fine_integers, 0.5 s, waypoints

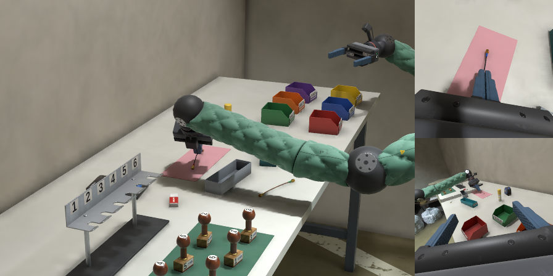R 782 -375 211, 52 85 -10, 85 -52 6, 110. L 1080 233 40, 15 -63 -77, -98 -18 -4, 0. Camera 337 1979 746, 36 -87 -33, -93 -38 0
78184,-37513,21079,-16864,-10056,-15706,11000,107954,23286,4033,19973,-16998,7680,50

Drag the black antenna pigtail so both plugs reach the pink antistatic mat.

78168,-37517,21081,-16862,-10067,-15717,11000,108198,23462,1935,20038,-17011,7703,0
